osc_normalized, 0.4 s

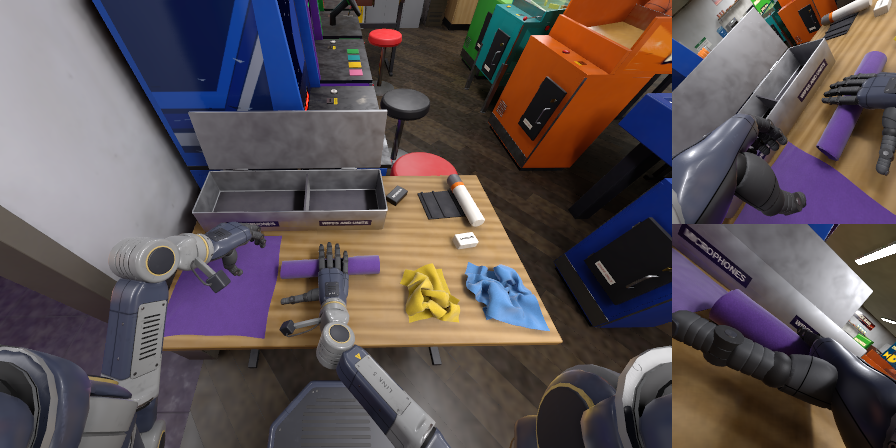R 429 27 -20, 48 3 -88, 88 4 48, 96, tips 123 7 36, 26 144 97, 4 150 106, -18 145 97, -39 123 85. L 418 206 132, 12 -7 -99, -86 49 -14, 66, tips 15 -6 125, 21 -87 125, 4 -87 125, -12 -88 122, -28 -90 109. Base. Head 0 52. Camera 106 1 659, 61 0 -79, 0 -100 0

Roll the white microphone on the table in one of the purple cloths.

[0.147, 0.011, -0.009, 0.000, 0.000, 0.000, -1.00, 0.000, 0.000, 0.000, 0.000, 0.000, 0.000, 0.000, 0.000, 0.000, 0.000, 0.000, 0.000, 0.000, 0.000, 0.000, 0.002, 0.001, -0.001, 0.000, 0.000, 0.000, -0.37, 0.000, 0.000, 0.000, 0.000, 0.000, 0.000, 0.000, 0.000, 0.000, 0.000, 0.000, 0.000, 0.000, 0.000, 0.000, 0.000, 0.000, 0.000, 0.000, 0.000]
